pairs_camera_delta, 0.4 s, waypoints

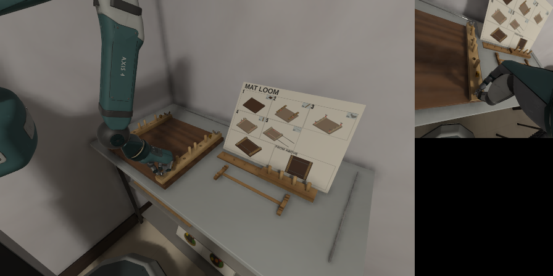R -162 117 657, -15 71 68, 95 -8 29, 0, tips 14 37 123, 16 60 125, 7 45 63. Base. Camera 526, -4 -82 -57

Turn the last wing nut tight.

position x=-1 y=-14 z=-10 rotation rx=+0.0 ry=-0.3 rz=-0.3 grip=+4 thumb thumb_x=+1 thumb_y=-6 thumb_z=+1 index index_x=-1 index_y=+2 index_z=+1 middle middle_x=+0 middle_y=-2 middle_z=+7 | base forward=+0 left=+0 turn_left=+0.0
